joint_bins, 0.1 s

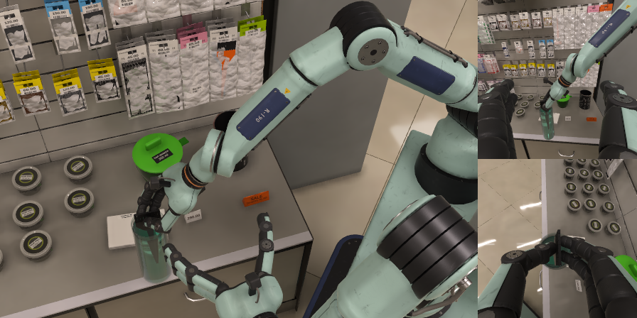R joints -48 61 -11 90 126 -16 -32, 641 252 265, 51 29 -81, 62 -78 11, 0, tips 0 -11 176, 15 12 177, -15 11 177. L joints 65 4 2 141 42 99 -100, 409 349 488, 77 -64 -7, -64 -77 2, 152, tips 0 92 177, 15 -91 178, -15 -91 178. Torso joints 349. Camera 139 850 1462, 26 -55 -79, -89 -45 2

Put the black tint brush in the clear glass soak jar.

128 128 128 128 130 128 126 1 128 125 129 128 130 128 128 130 128 128 128 128 128 128 128 129 255 128 128 128 128 128 128 128 128 128 127
